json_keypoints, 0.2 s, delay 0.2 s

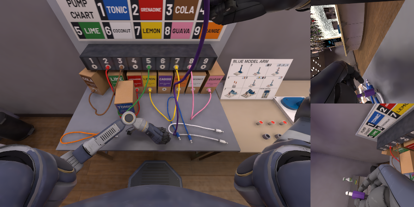R 323 -62 1440, -41 89 19, 80 45 -41, 5, tips 14 32 125, 16 59 126, 7 45 63, -10 43 55, -22 42 50. L 307 -64 852, 35 -75 -56, 91 42 0, 26, tips 15 -18 124, 15 -75 125, 6 -44 74, -10 -41 65, -22 -39 59. Base. Head 0 55. Camera 105 -1 1448, 57 0 -82, 0 -100 0
{"right": {"points": [371.8, -168.8, 1417.0, 313.1, -67.1, 1444.8, 332.9, -55.9, 1434.7], "thumb": [14.1, 31.8, 124.7], "index": [16.2, 58.7, 125.6], "middle": [6.5, 44.9, 62.7], "ring": [-9.8, 43.0, 55.5], "little": [-21.8, 41.6, 50.5]}, "left": {"points": [265.0, 26.2, 919.4, 327.8, -54.4, 852.4, 285.9, -73.8, 852.3], "thumb": [14.7, -18.5, 124.1], "index": [15.0, -75.4, 125.3], "middle": [6.2, -43.8, 73.9], "ring": [-9.8, -40.7, 65.5], "little": [-21.6, -39.4, 59.3]}, "base": [0.0, 0.0, 0.000], "head": [0.000, 0.960]}

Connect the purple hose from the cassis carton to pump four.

{"right": {"points": [371.7, -168.8, 1417.1, 315.0, -66.0, 1443.9, 330.9, -57.1, 1435.7], "thumb": [16.9, 49.2, 119.4], "index": [18.3, 41.6, 119.6], "middle": [6.5, 44.9, 62.2], "ring": [-9.9, 43.1, 55.1], "little": [-21.3, 41.3, 51.2]}, "left": {"points": [264.6, 7.3, 911.3, 324.3, -74.7, 844.2, 288.6, -91.2, 844.1], "thumb": [14.7, -22.5, 124.1], "index": [15.0, -70.4, 125.3], "middle": [6.2, -43.9, 74.1], "ring": [-9.8, -40.8, 65.3], "little": [-21.4, -39.4, 59.3]}, "base": [0.0, 0.1, 0.000], "head": [0.001, 0.958]}
